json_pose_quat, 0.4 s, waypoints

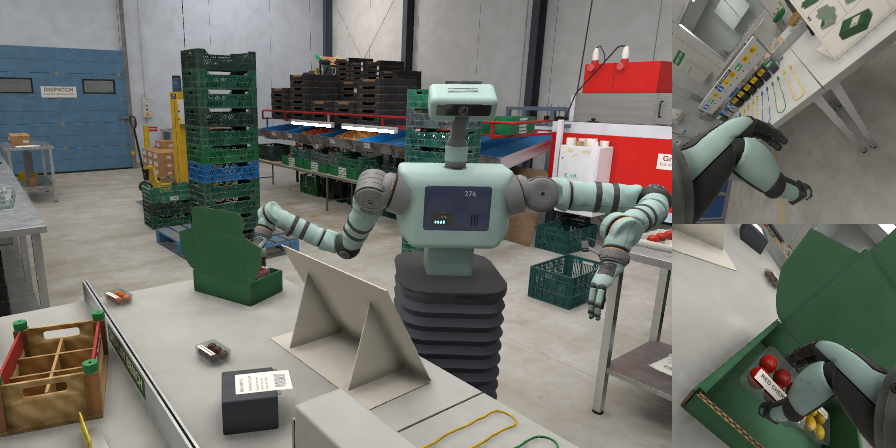R -95 -624 79, 0 0 -100, 87 -50 0, 48, tips 13 10 104, 17 70 105, 4 71 105. L 377 291 165, 0 1 -100, -82 58 1, 58, tips 13 -4 105, 18 -75 105, 4 -74 105. Base. Camera 1564 -266 655, -97 -5 -24, -6 100 1
{"right": {"position": [-0.095, -0.624, 0.079], "rotation": [0.000, 0.865, 0.502, 0.002], "gripper": 0.048, "thumb": [0.013, 0.010, 0.104], "index": [0.017, 0.070, 0.105], "middle": [0.004, 0.071, 0.105]}, "left": {"position": [0.377, 0.291, 0.165], "rotation": [0.005, -0.459, 0.889, 0.006], "gripper": 0.058, "thumb": [0.013, -0.004, 0.105], "index": [0.018, -0.075, 0.105], "middle": [0.004, -0.074, 0.105]}, "base": [0.000, 0.000, 0.000]}

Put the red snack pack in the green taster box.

{"right": {"position": [-0.095, -0.625, 0.020], "rotation": [0.000, 0.865, 0.502, 0.001], "gripper": 0.034, "thumb": [0.014, 0.021, 0.103], "index": [0.017, 0.064, 0.105], "middle": [0.004, 0.066, 0.104]}, "left": {"position": [0.377, 0.290, 0.165], "gripper": 0.059}}
